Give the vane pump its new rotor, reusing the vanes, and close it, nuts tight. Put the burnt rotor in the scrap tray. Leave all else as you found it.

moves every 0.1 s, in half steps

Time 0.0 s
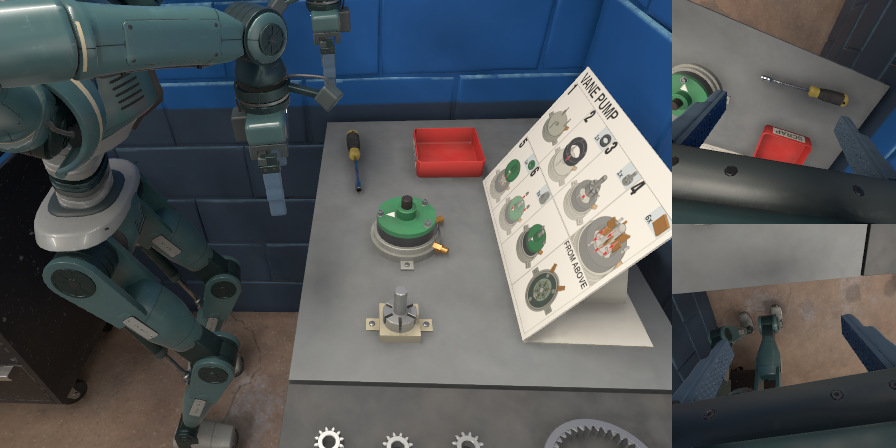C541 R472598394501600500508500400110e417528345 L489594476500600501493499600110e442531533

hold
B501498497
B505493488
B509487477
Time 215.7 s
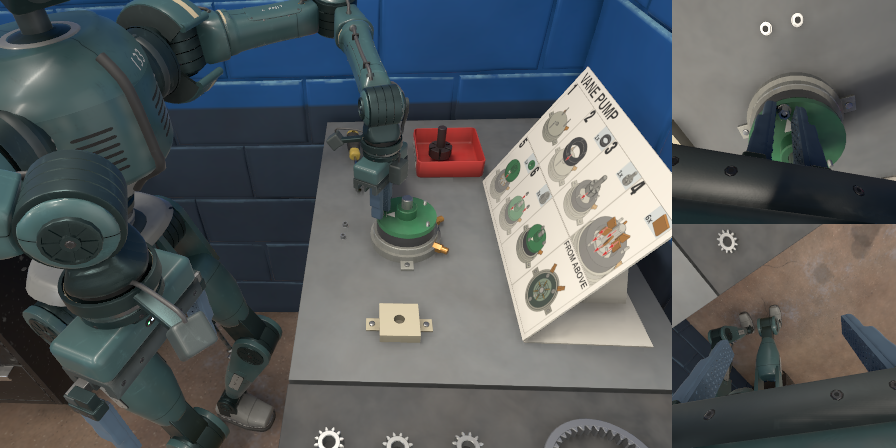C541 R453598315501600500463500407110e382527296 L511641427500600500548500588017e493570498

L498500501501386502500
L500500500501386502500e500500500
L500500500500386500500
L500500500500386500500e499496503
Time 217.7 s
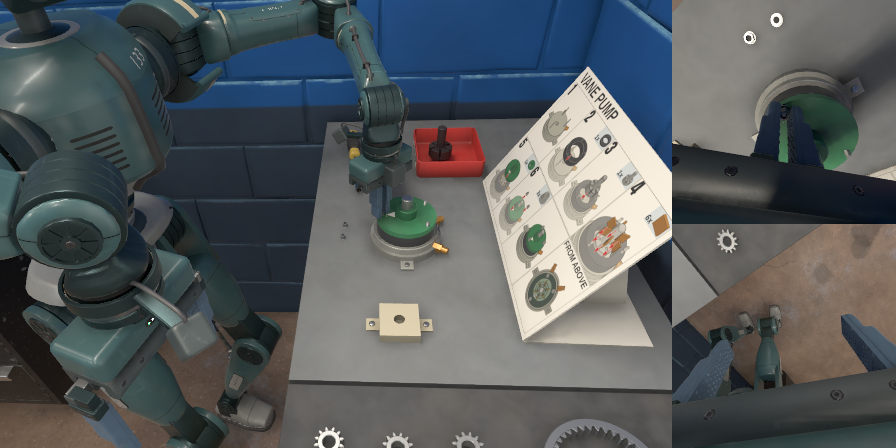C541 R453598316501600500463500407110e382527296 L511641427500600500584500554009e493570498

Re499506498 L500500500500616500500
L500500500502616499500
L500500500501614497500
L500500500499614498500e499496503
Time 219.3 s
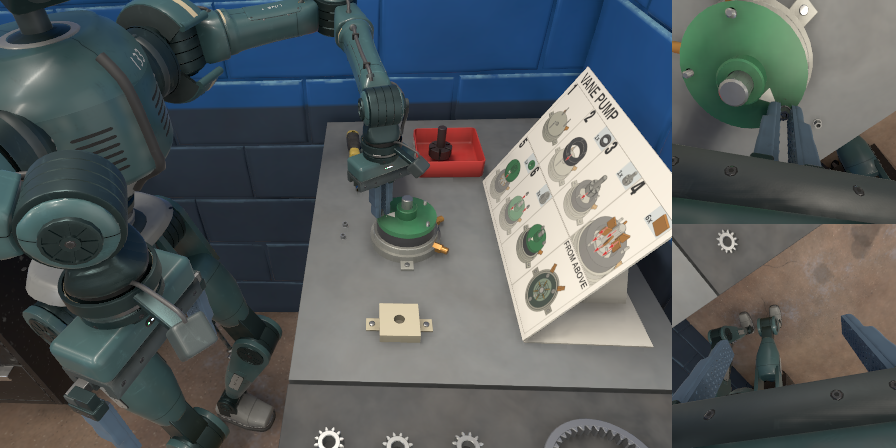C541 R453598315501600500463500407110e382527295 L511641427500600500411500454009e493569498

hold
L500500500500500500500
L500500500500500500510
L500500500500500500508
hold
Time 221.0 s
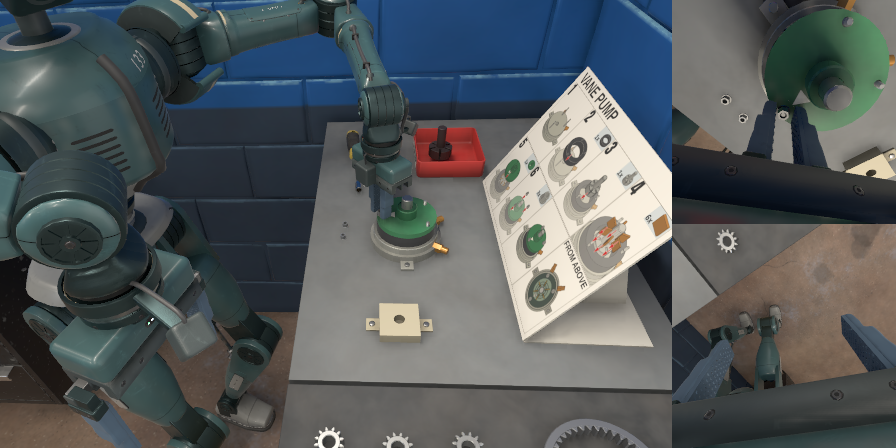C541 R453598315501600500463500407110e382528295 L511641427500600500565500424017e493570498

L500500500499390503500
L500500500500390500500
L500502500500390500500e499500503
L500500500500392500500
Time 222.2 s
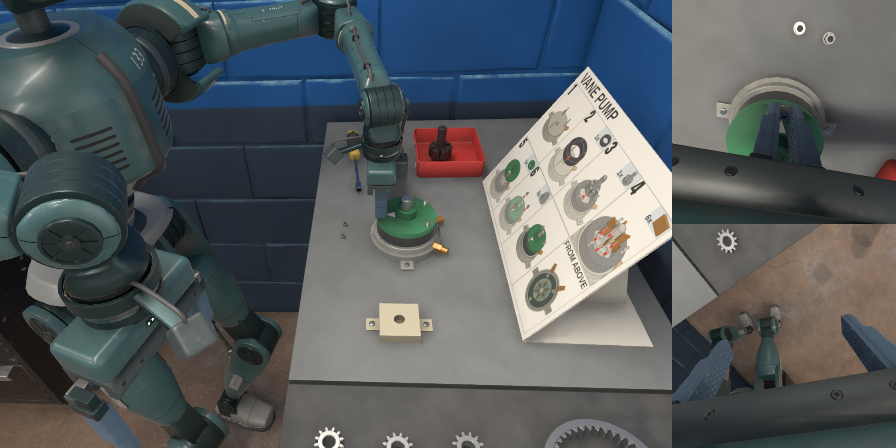C541 R453598316501600500463500407110e382527295 L511641427500600500507500600010e493570498

hold
L500500500500508500500
L500500500498550501500
L500500500500592500500e499496503
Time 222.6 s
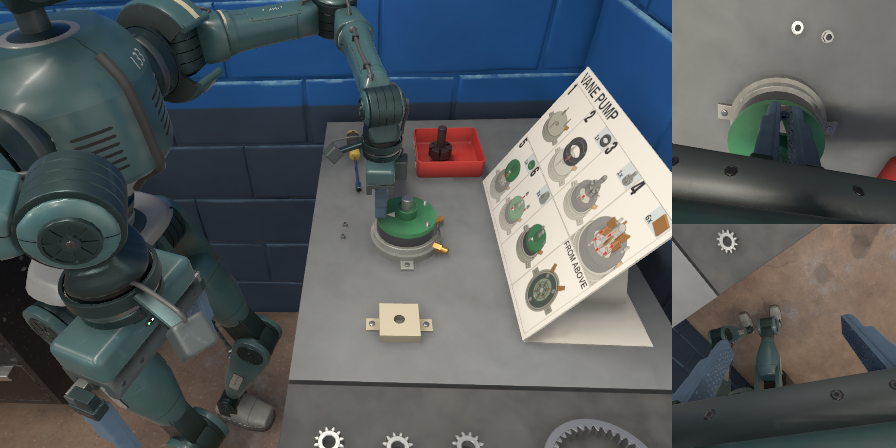C541 R453598315501600500463500407110e382527295 L511641427500600500521500598009e493571498

L500500500499608498500
L500500500499610498500e499494498
L500500500500612500500
L500500500500614500500
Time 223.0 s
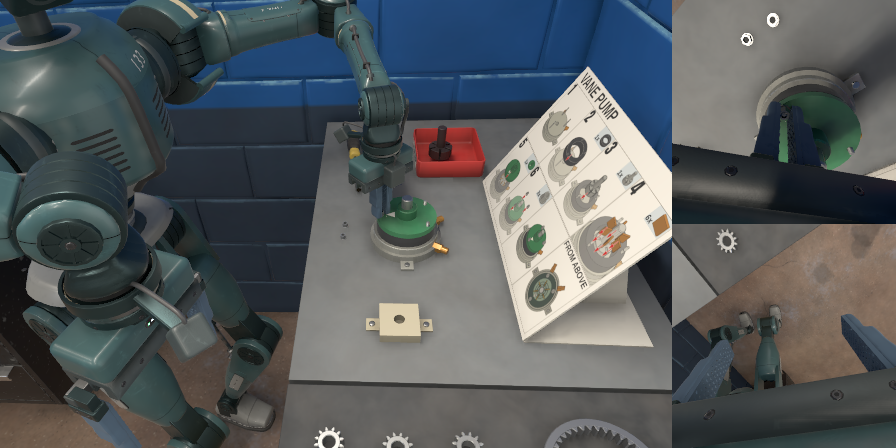C541 R453598315501600500463500407110e382528295 L511641427500600500587500550009e493570498

L500500500499614498500e500496500
L500500500499612498500
L500500500501612497500
L500500500501612497500
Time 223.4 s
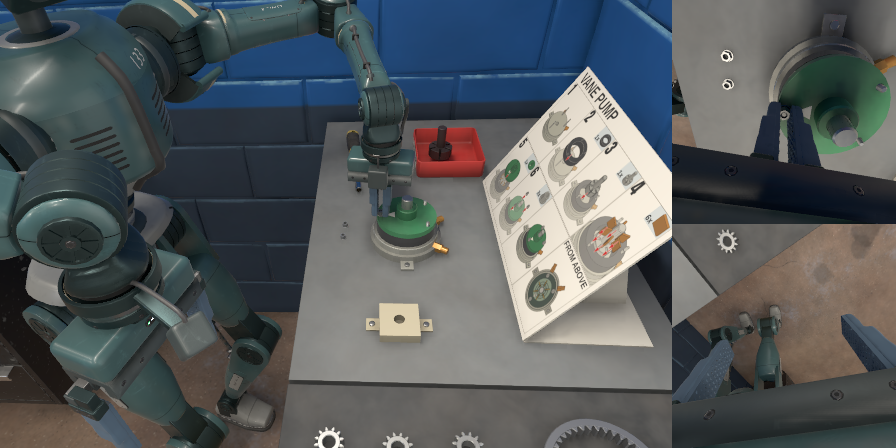C541 R453598315501600500463500407110e382527295 L511641427500600500594500466009e493570498

Re500502500 L500500500499612498500e500496500
L500500500500612500500
L502500499500614500500
L502500499499612498500e499496503
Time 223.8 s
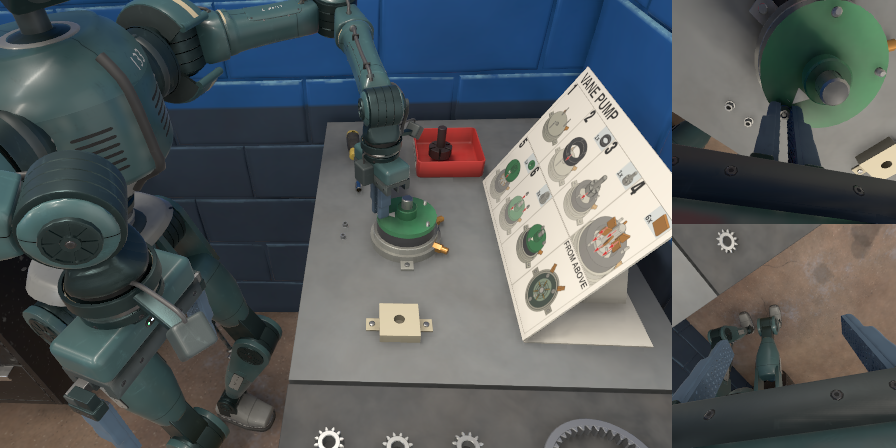C541 R453598316501600500463500407110e382528295 L511641427499600500536501407009e493570498

L502500499499612498500
L502500499499612498500
L502500499499612498500e500498500
L502500499499606498500
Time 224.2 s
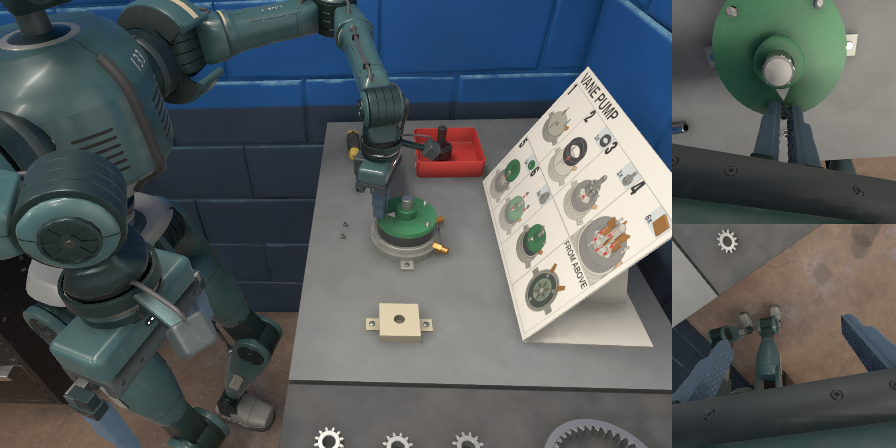C541 R453598316501600500463500407110e382528295 L511641427500600500453500412009e493569498

L502500499499566498500
hold
hold
hold
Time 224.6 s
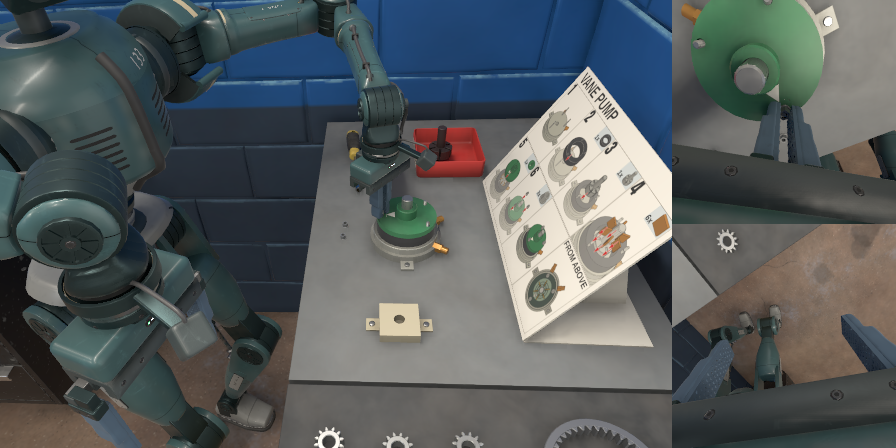C541 R453598316501600500463500407110e382527295 L511641427500600500430500429009e493569498

L502500499500500500510
L502500499500500500509
hold
hold
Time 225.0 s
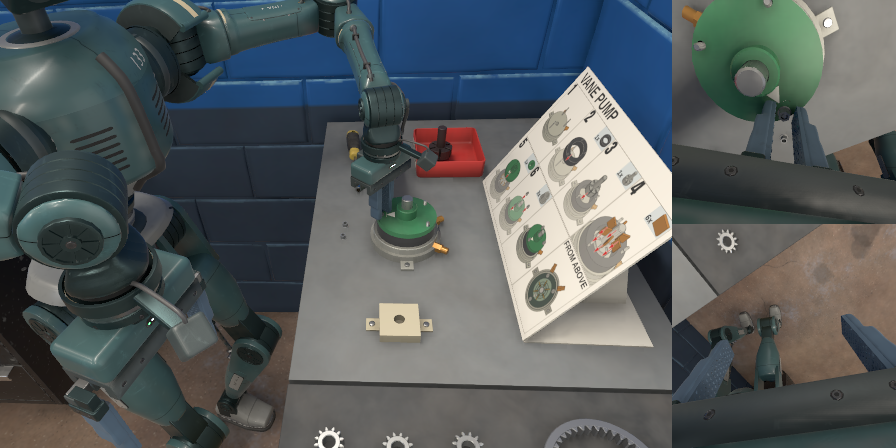C541 R453598315501600500463500407110e382527295 L511641427500600500429500429018e493569498

L498492501500496500500
L496478499500488500500
L492472501500472500500
L486480503500450500500e497486503
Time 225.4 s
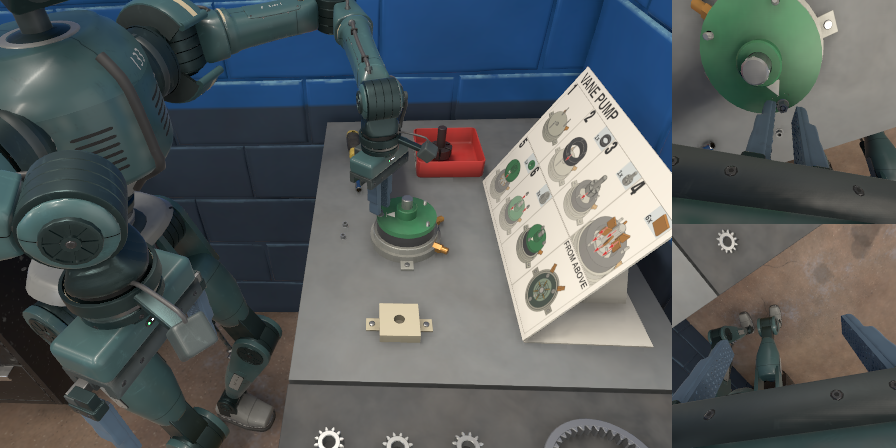C541 R453598315501600500463500407110e382527295 L510637427500600500438500422018e493568498

L482488502500426500500e496490508
L475494503499406503500e495496510
L471500502499394503500e496498508
L469502503501390502500e498498505
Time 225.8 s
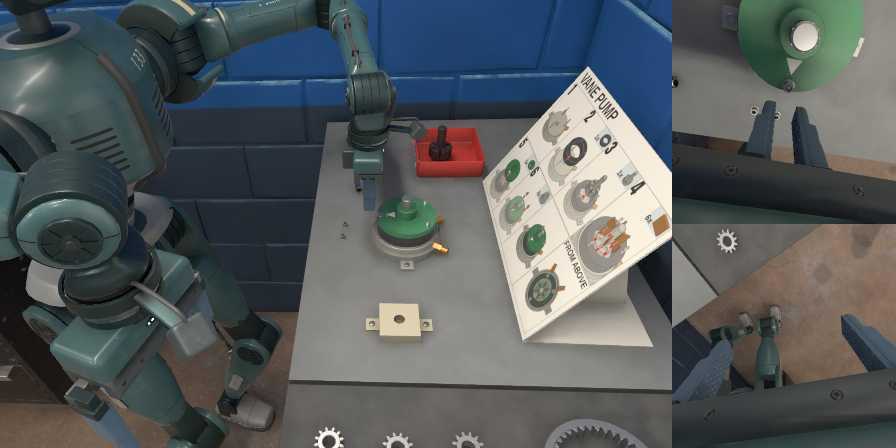C541 R453598316501600500463500407110e382528295 L505636428500600500500500400018e492566500

L471500502501388502500
L472500504500386500500
L472506504500386500500
L471518502501388502500e500506500
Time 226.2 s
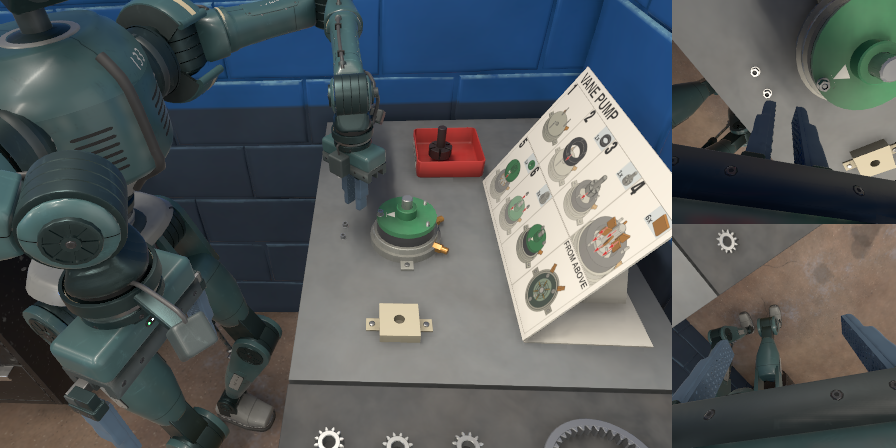C541 R453598316501600500463500407110e382527295 L499636428501600500576499435018e491567502

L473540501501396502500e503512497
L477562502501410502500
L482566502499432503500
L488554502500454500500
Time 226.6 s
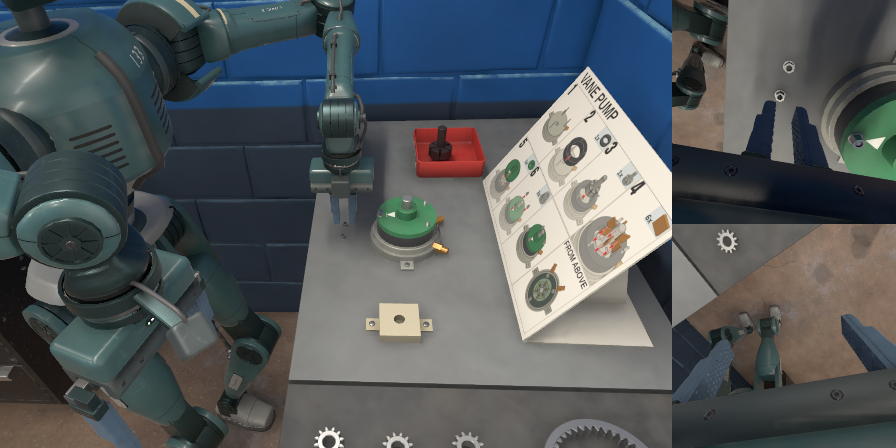C541 R453598315501600500463500407110e382527295 L493648429500600500600500497018e492572501

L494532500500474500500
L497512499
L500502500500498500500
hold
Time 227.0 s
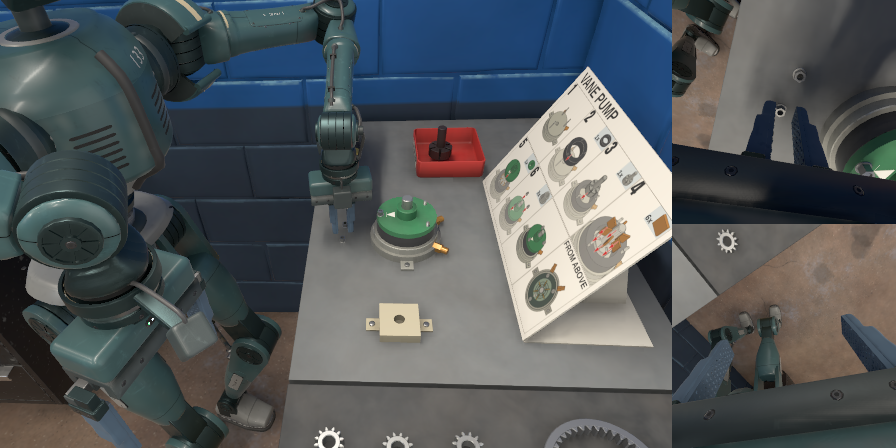C541 R453598315501600500463500407110e382527295 L493652429500600500600500509018e492574500

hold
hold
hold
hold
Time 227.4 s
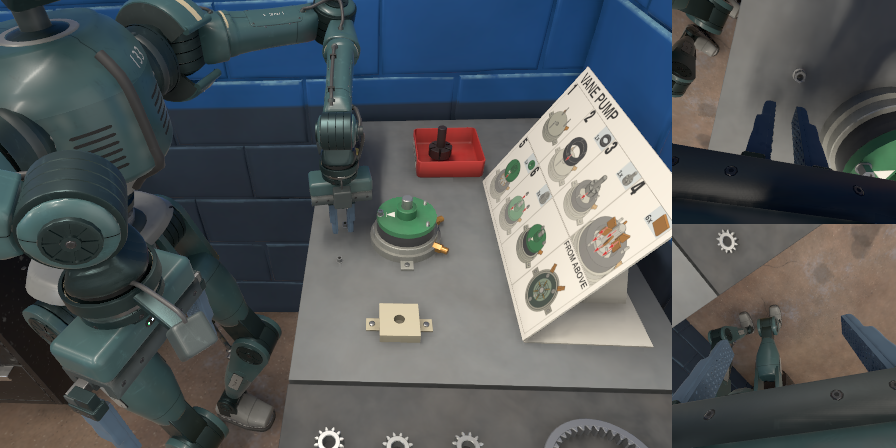C541 R453598315501600500463500407110e382527295 L493652429500600500600500509018e492574500

hold
hold
L498498490
L495498476500496500500
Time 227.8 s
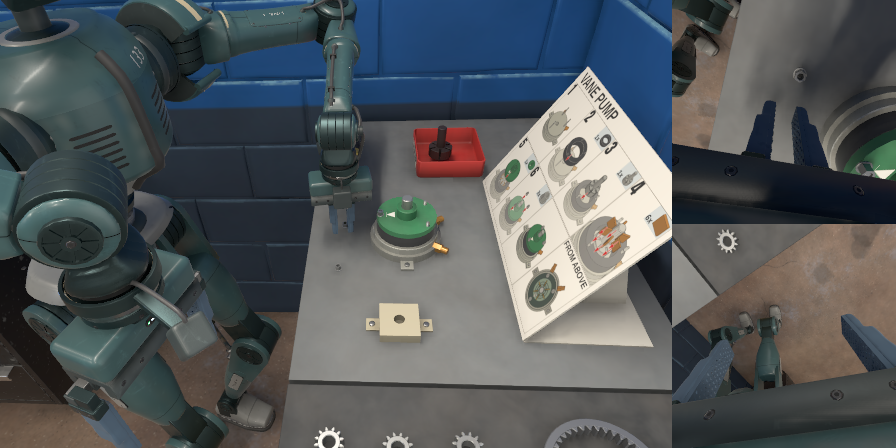C541 R453598316501600500463500407110e382527295 L493652428500600500600500509018e492574499

L493500451500492500500
L490500431500490500500e526504431
L487500424500488500500e525502423
L490500431500490500500
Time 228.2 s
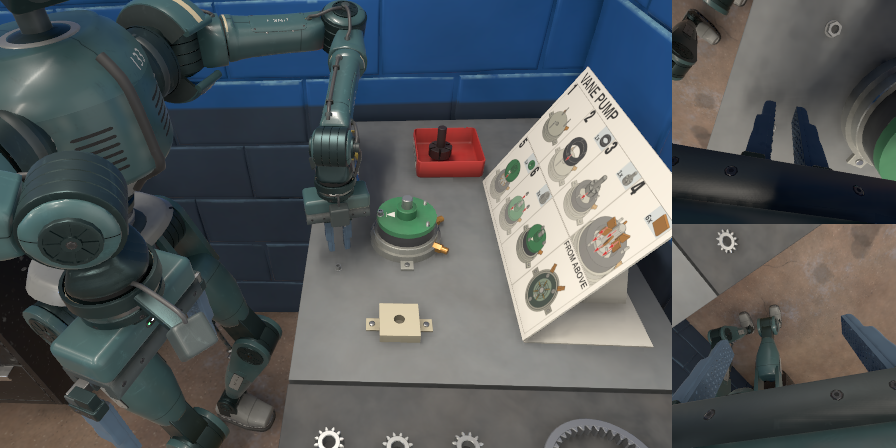C541 R453598315501600500463500407110e382528295 L491652415500600501599500516018e497575486

L494500455498494501500
L497500480498496501500
hold
L499500498
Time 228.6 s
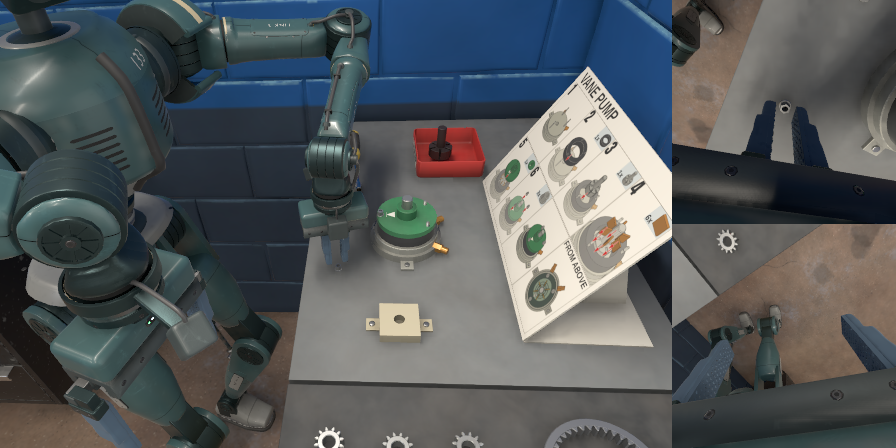C541 R453598315501600500463500407110e382528295 L490652408500600500598500519018e499576480

hold
hold
L502504499500502500500
L502510499500504500500
L502514499
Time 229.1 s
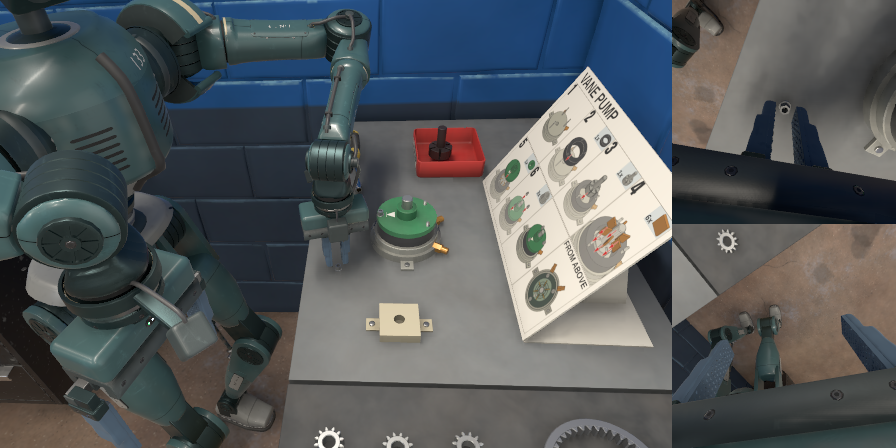C541 R453598315501600500463500407110e382528295 L490653408500600500598500518018e499577479

L501514497499504498500
L501514497
L500514500
hold
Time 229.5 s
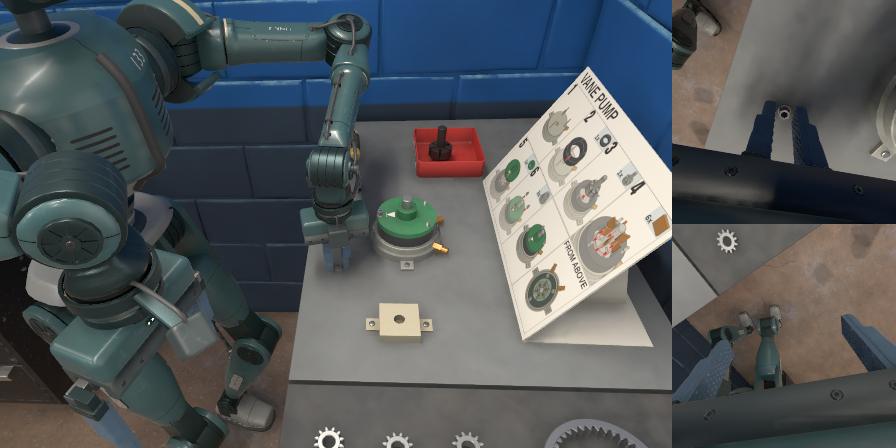C541 R453598315501600500463500407110e382528295 L490656408500600500599500516018e499579479

hold
L500500500500500500482
hold
hold
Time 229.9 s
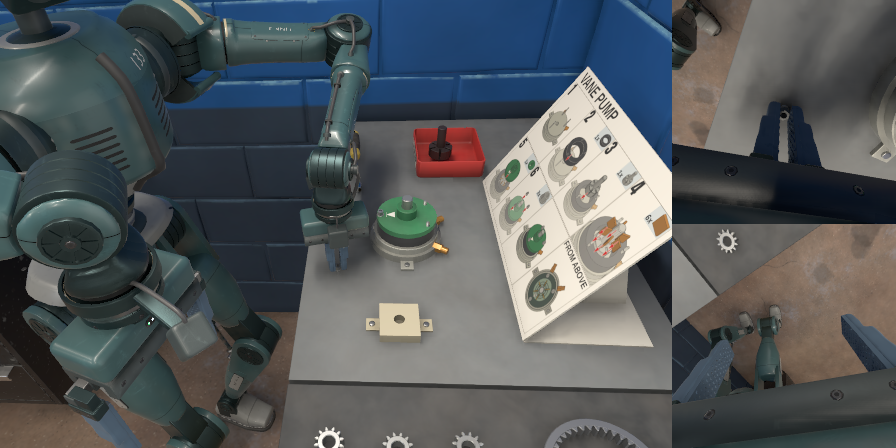C541 R453598315501600500463500407110e382528295 L490656408500600500599500516010e499579479

hold
hold
hold
L503480501500496500500
L505454502500488500500
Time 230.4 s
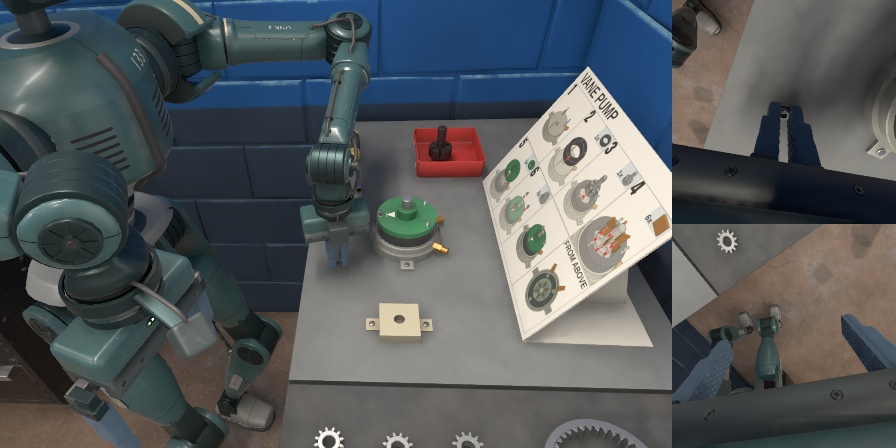C541 R453598315501600500463500407110e382528295 L491653408500600500598500519009e499578479

L514428503501470502500
L524412506501450502500e499456515
L535422508501426502500e497456514
L544442509501406502500
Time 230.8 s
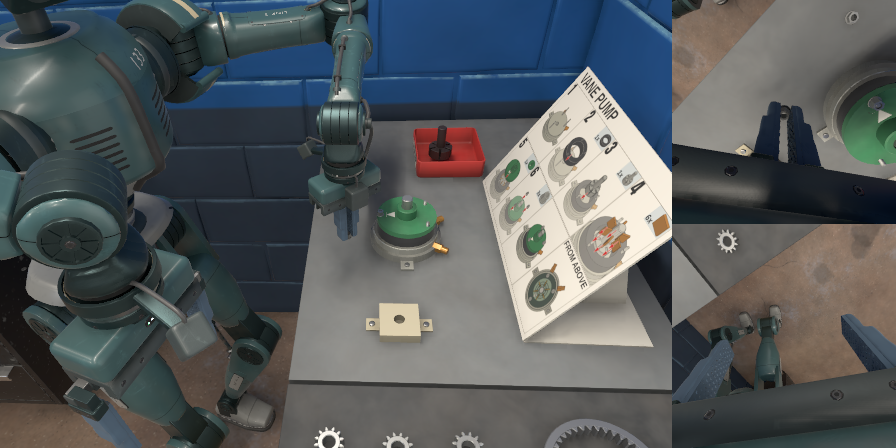C541 R453598315501600500463500407110e382528295 L497636409500600500580500560009e498569483

L551470511500396500500
L554490512502390499500
L554500512501388502500e498498507
L554500512500388500500e498498507
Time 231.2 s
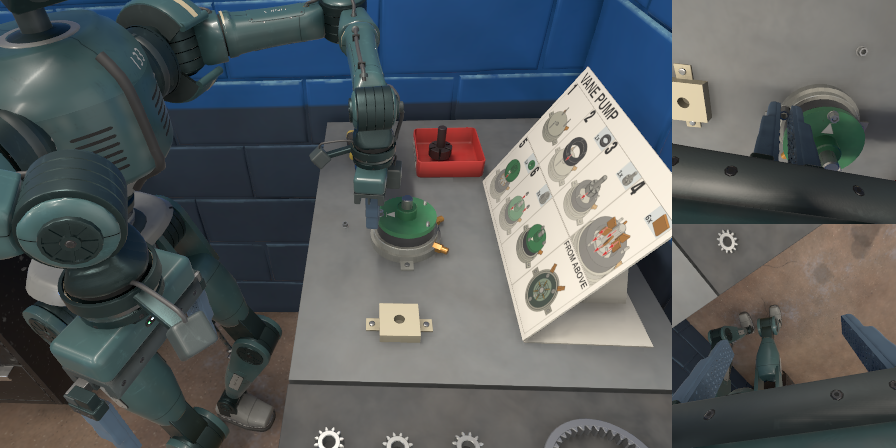C541 R453598315501600500463500407110e382527295 L508634412499600500508500600009e498568485

L554500512500388500500e498500507
L552500513500390500500e500500500
L554500512500388500500
L553500510500388500500
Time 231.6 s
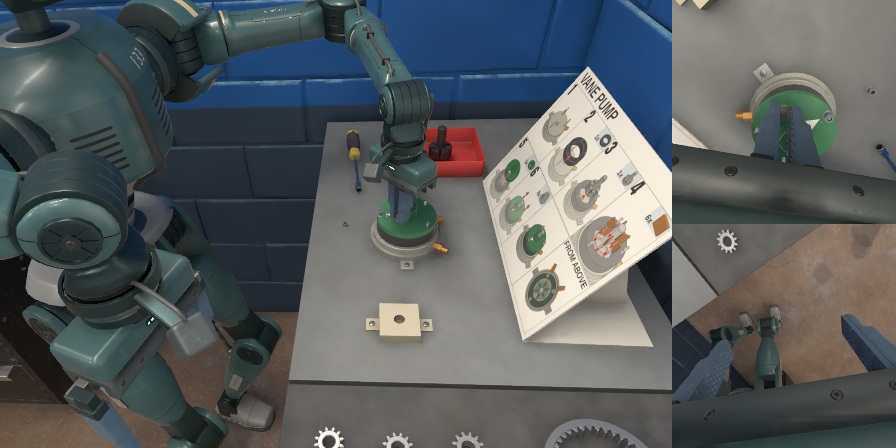C541 R453598315501600500463500407110e382527295 L520634415500600500429500571009e497568486

L551500511500392500500e502498493
L549500512500396500500e502496493
L542500510500412500500e502498493
L532500507500430500500
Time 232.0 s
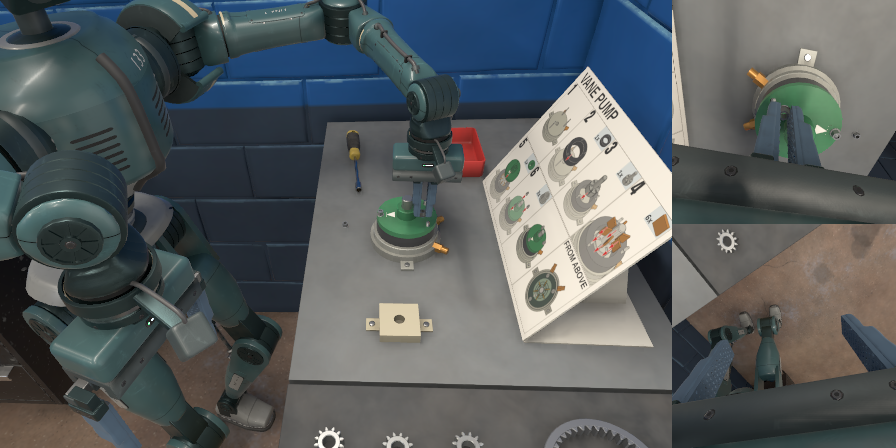C541 R453598315501600500463500407110e382528295 L530634418500600500400500507009e498568484

L520500503500456500500
L510500503500476500500
hold
hold
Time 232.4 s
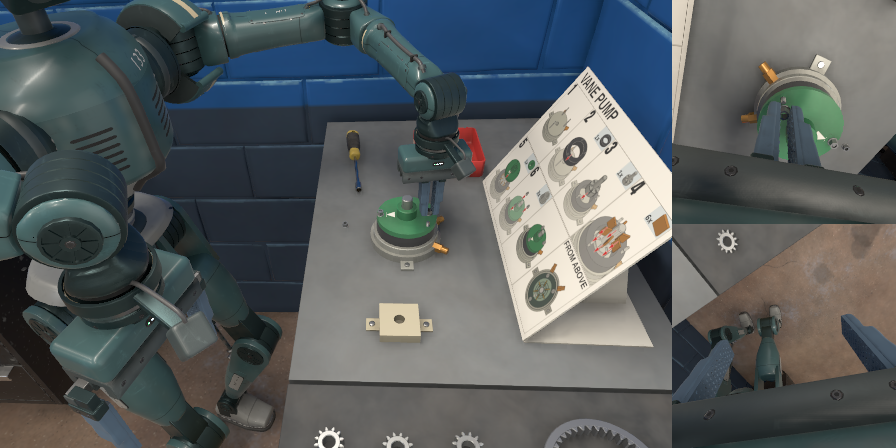C541 R453598315501600500463500407110e382528295 L532634418500600500401500490009e498569484

L500500500500500500500
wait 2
L500504500
L500510500
L501516502
L501520502
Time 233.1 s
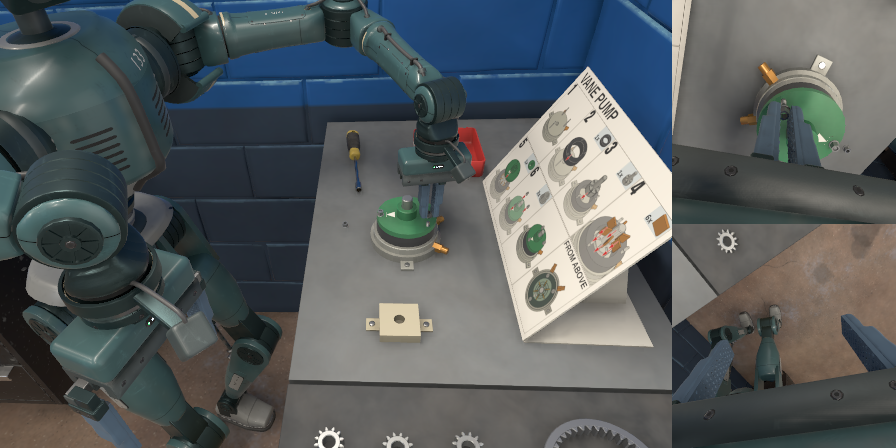C541 R453598315501600500463500407110e382528295 L532636418500600500401500490009e498569484

L501518502
L500512500
L500510500
L500510500
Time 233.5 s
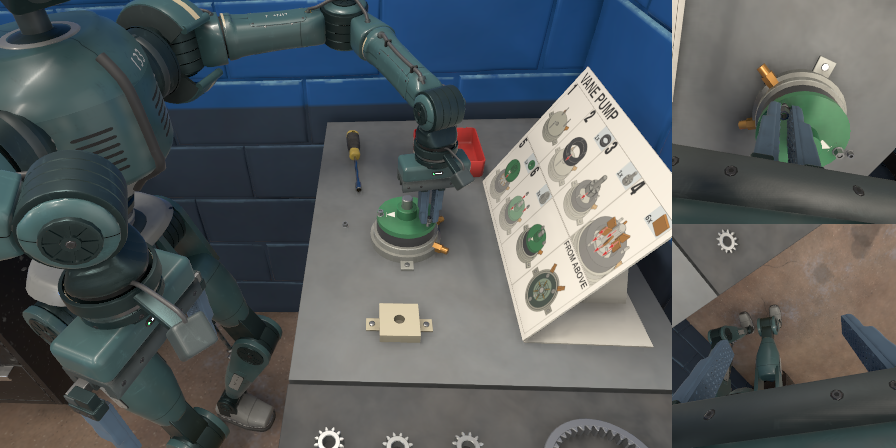C541 R453598315501600500463500407110e382528295 L532639418500600500401500490009e498571484

L500510500
L501512502
hold
hold
hold
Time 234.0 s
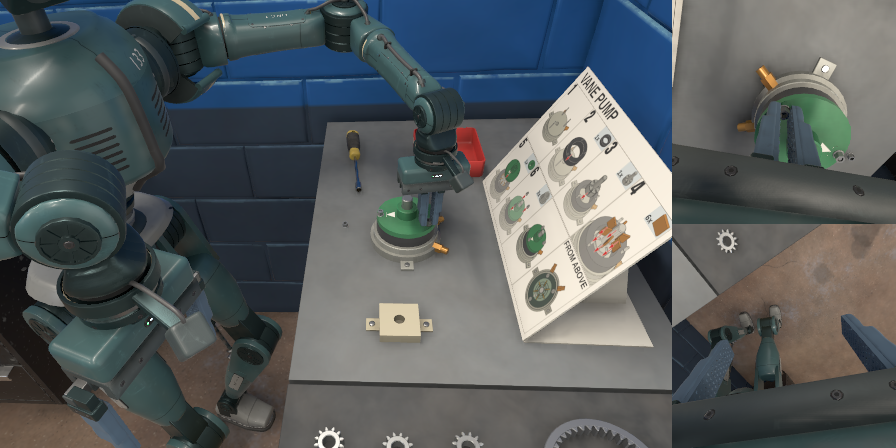C541 R453598315501600500463500407110e382528295 L532640418500600500401500490009e498571483

L501508502500548500500
L501508502500596500500e500500500
L501508502501614497500e500498500
L501508502501616497500e500502500
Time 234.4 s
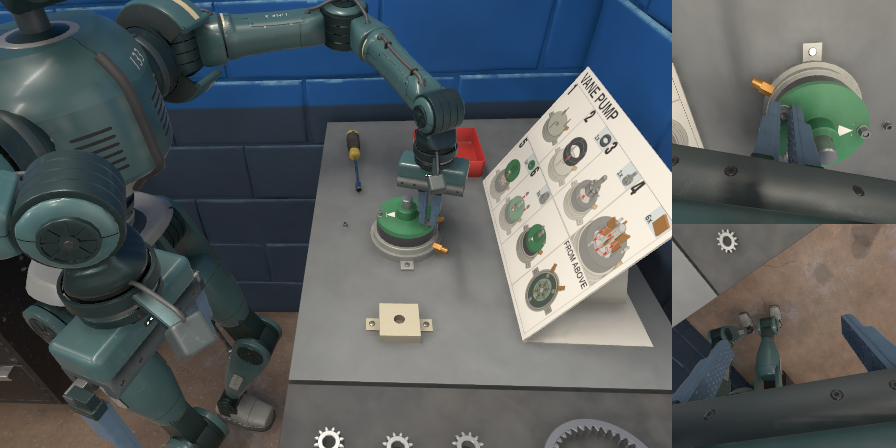C541 R453598315501600500463500407110e382528295 L532640418500600500411500545009e498571483

L501508502500616500500e500504500
L501508502500616500500e500504500
L501508502501616497500e500502500
L501508502501616497500e500502500
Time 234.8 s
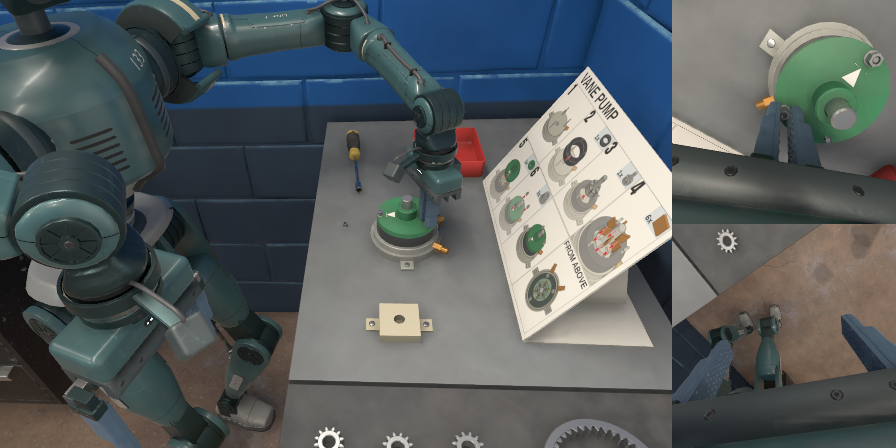C541 R453598315501600500463500407110e382528295 L532640418500600500478500597009e498571484

L501508502500616500500e500504500
L501508502500616500500e500504500
L501508502500616500500e500504500
L501508502501616497500e500504500
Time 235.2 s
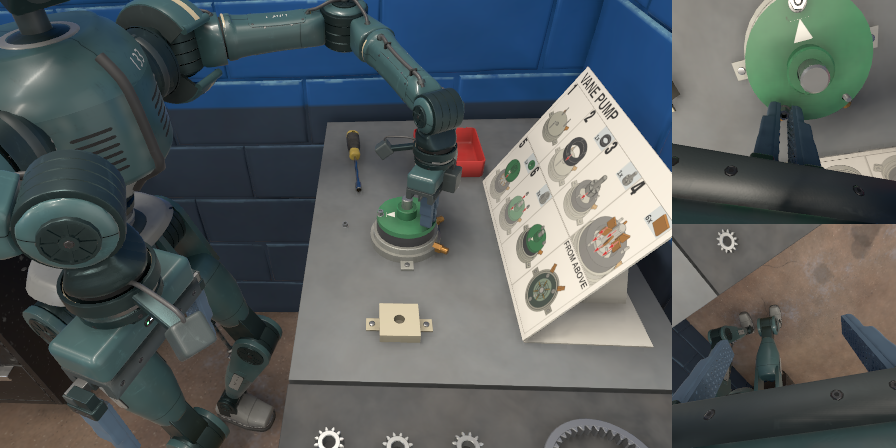C541 R453598315501600500463500407110e382528295 L532640418500600500561500579009e498572484

L501508502501616497500e500504500
L501508502500616500500e500504500
L501508502500616500500e500502500
L501508502501616497500
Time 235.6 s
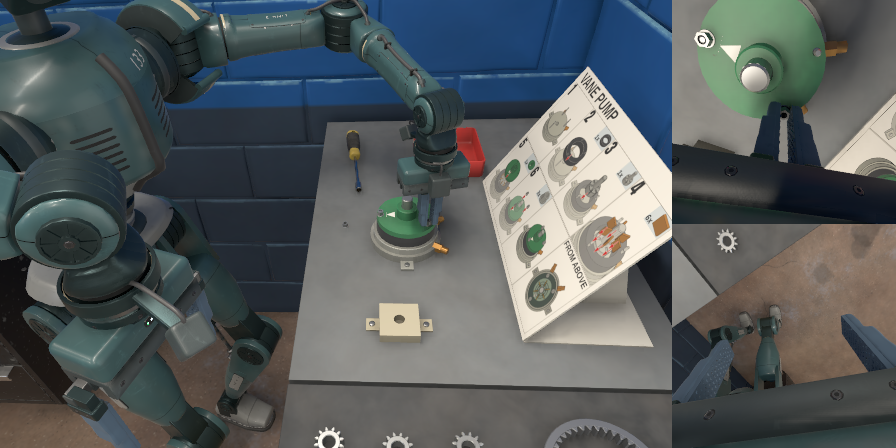C541 R453598315501600500463500407110e382528295 L532640418500600500600500504009e498572484

L501508502501614497500
L501508502500616500500
L501508502500616500500e500500500
L501508502501616497500e500496500
